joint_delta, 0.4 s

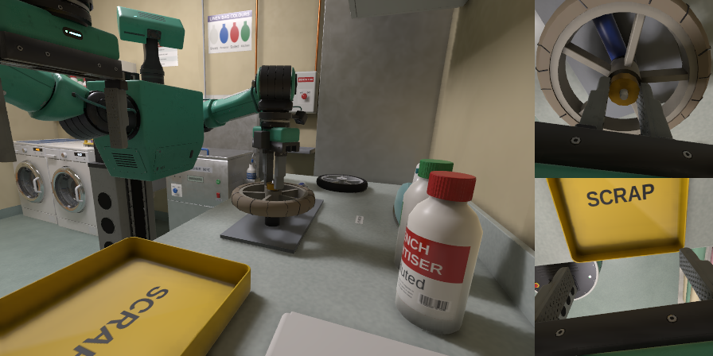R joints 13 116 -6 107 116 -90 12, 420 -552 218, 0 0 -100, 0 -100 0, 110. L joints 104 -13 -97 65 -74 87 -49, 552 -216 111, 0 0 -100, 81 -59 0, 29. Torso joints 585. Base. Camera 710 -753 248, -30 93 -22, 95 31 2

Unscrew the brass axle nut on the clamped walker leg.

R499500500500500501500500 L527497462501543470978472 B500500500
